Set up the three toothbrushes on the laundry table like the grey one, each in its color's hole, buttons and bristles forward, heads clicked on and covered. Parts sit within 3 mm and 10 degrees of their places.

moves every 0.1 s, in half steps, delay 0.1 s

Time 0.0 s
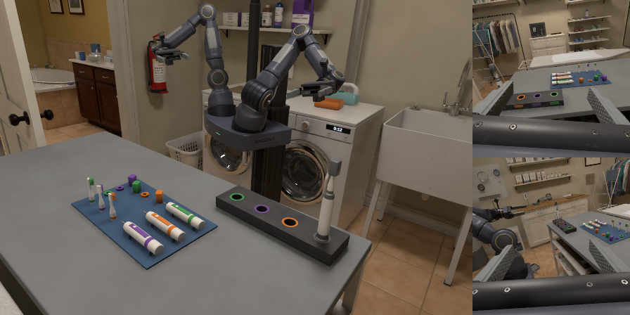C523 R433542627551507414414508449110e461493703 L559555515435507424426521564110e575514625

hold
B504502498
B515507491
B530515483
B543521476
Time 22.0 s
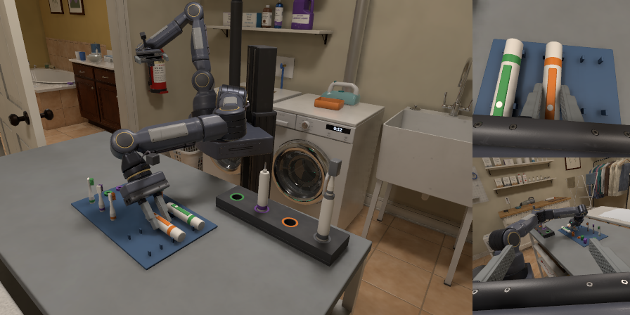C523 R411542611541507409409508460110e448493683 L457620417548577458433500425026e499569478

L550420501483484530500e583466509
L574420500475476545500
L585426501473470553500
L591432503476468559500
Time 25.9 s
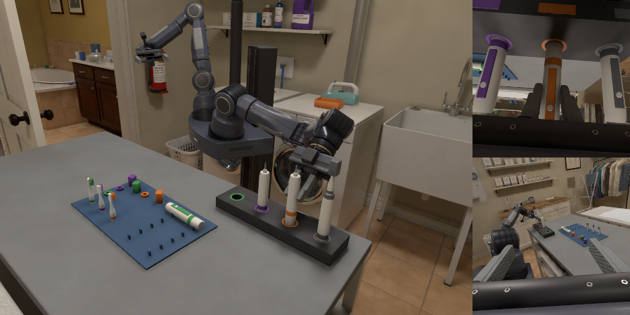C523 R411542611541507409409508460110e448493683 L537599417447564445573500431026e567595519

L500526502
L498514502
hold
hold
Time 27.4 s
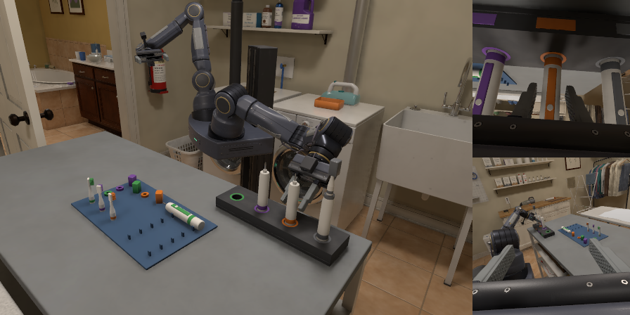C523 R411542611541507409409508460110e448493683 L538604416447564445573500431042e566598520

L523464530498500498500
L530434539495504486500
L520414540491510473500e519454510
L501392532486516457500e511438489
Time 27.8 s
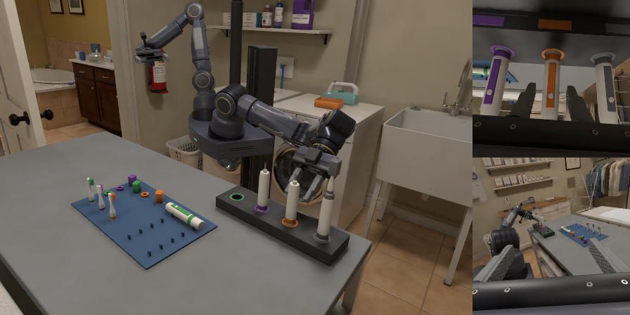C523 R411542611541507409409508460110e448493683 L541597421449565444572497431045e569595524

L480384520484522447500e504418477
L451392511486526441500e497402470
L427412510488526439500e488402465
L404456508492528441500
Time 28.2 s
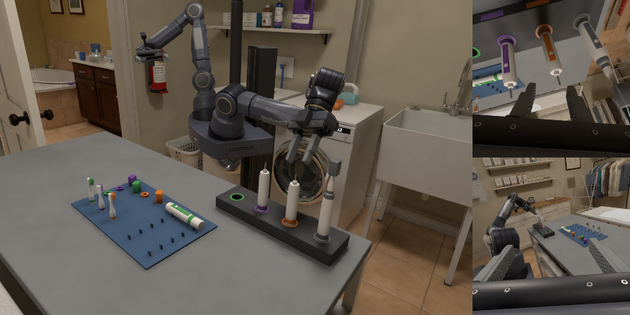C523 R411542611541507409409508460110e448493683 L538575426465575443555467423045e571578520

L388492508494530440500
L382524506498530440500
L384542506500530442500
L386554506504532441500
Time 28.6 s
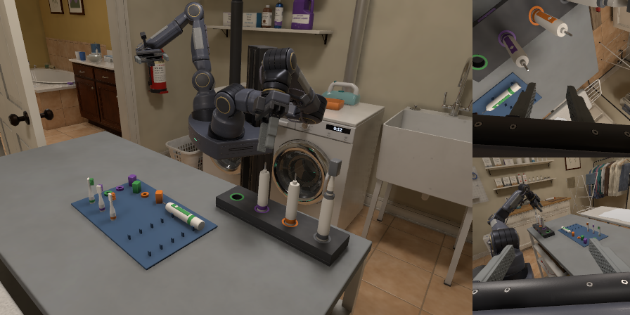C523 R411542611541507409409508460110e448493683 L517572427488582445520447417045e565564512

L390560507508534443500e427462433
L394562507512534442500e414472428
L398564507514532444500
L402570506517532446500
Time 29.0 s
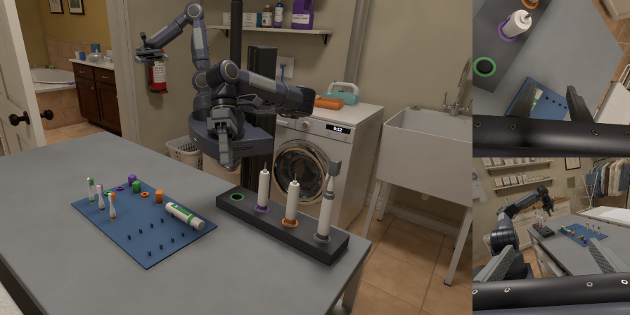C523 R411542611541507409409508460110e448493683 L494584428511586449478452415045e551556498

L404576508521532448500
L412588509525532447500e378494446
L428590507525530451500
L450592507520524462500
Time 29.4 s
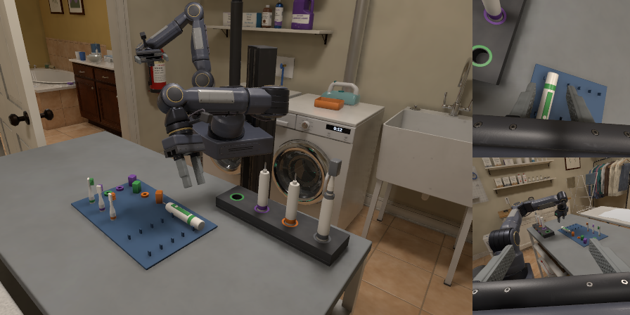C523 R411542611541507409409508460110e448493683 L475600428533584457446479419045e527554485

L472588505514516476500
L490572505507508489500
L498548504
L502524504
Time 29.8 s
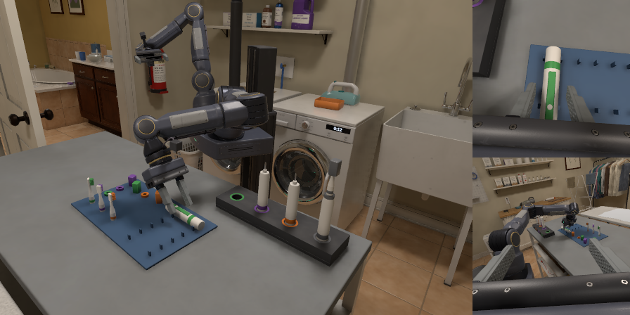C523 R411542611541507409409508460110e448493683 L468618429544581461433500425045e514560480

hold
hold
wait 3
L504496502
hold
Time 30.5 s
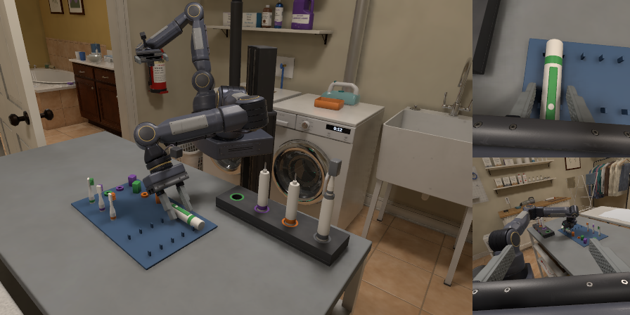C523 R411542611541507409409508460110e448493683 L468621429544581461433500425045e514562480

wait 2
L500498502500500500460
L502498502500500500460
L502498502500500500460
hold
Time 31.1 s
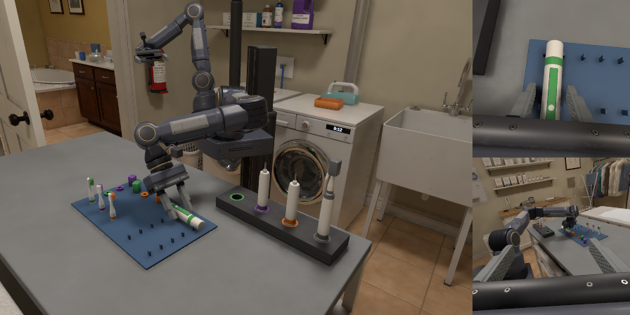C523 R411542611541507409409508460110e448493683 L468621429544581461433500425045e514562480

L500498502
L500498502500500500468
hold
hold
hold
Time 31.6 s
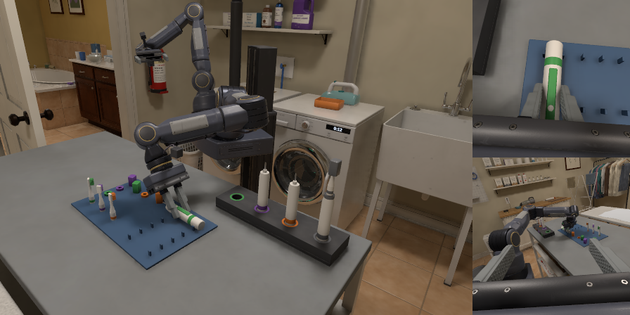C523 R411542611541507409409508460110e448493683 L468621429544581461433500425026e514562480

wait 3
L502474502
L504450504498498504500
L511436507490490515500
L519440510479482530500e558478518
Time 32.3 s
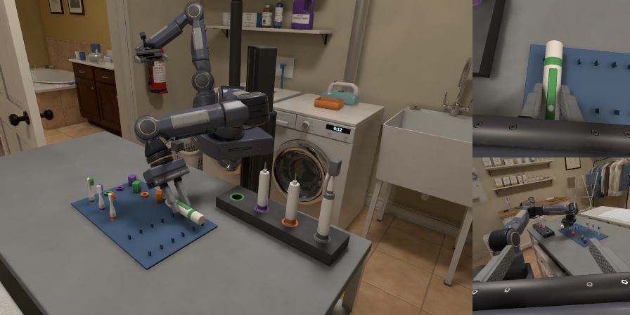C523 R411542611541507409409508460110e448493683 L468615429543581461434498425026e515559481

L528448513472474543500
L532456515471468551500
L534462519474466557500
L536466520478466559500e597518546
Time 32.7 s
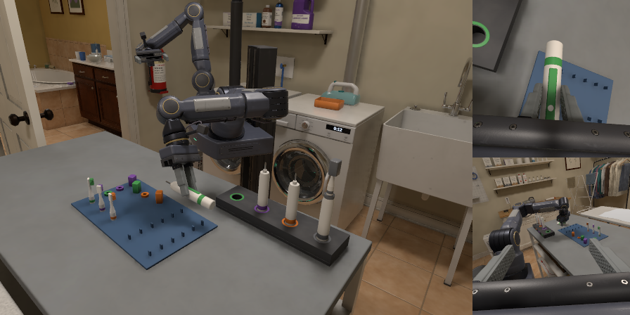C523 R411542611541507409409508460110e448493683 L474605432525584452455466417026e530556486

L540468520480466560500e598532552
L542472520484466560500e592542557
L542474522488466562500e589550563
L543474524491466563500e579582562
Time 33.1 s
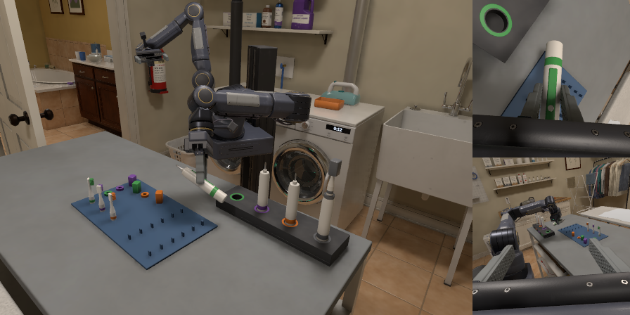C523 R411542611541507409409508460110e448493683 L482599435502583444496444417026e549561496

L541474524494468563500e556624555
L543478524499470564500e540640556
L545482524503470564500e532618561
L545482524505472564500
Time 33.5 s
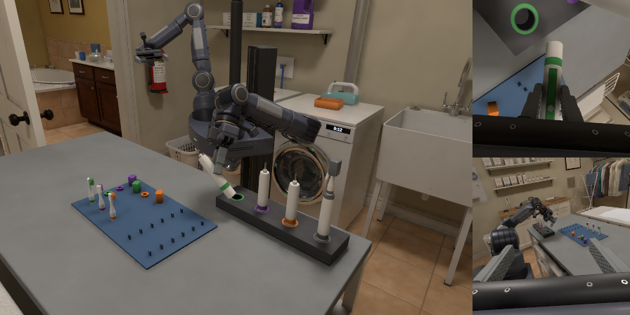C523 R411542611541507409409508460110e448493683 L490595440478577439539450423026e562583509

L545484525509474565500
L545484525511476565500e511586569
L541490524514480559500e478606544
L538500522513486551500e459608530
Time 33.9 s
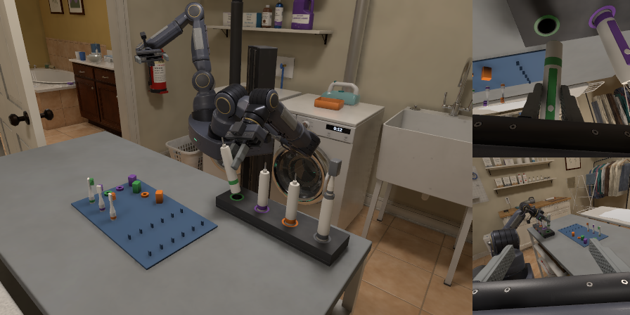C523 R411542611541507409409508460110e448493683 L499592445457565438569480431026e567601523

L534510519512490535500
L530514517506494517500e500528538
L517508512e511502527
hold
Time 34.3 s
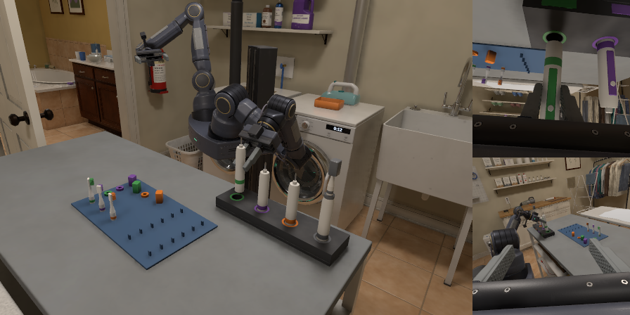C523 R411542611541507409409508460110e448493683 L506594449447559439576500435026e562616530

hold
hold
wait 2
L500500500
L498500500
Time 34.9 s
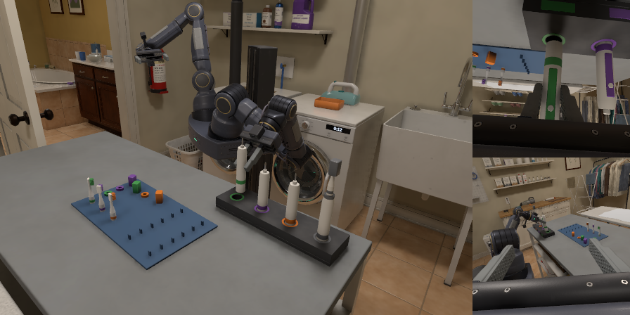C523 R411542611541507409409508460110e448493683 L506594449447559439576500435026e563616531

hold
hold
hold
L496500496
L491504491
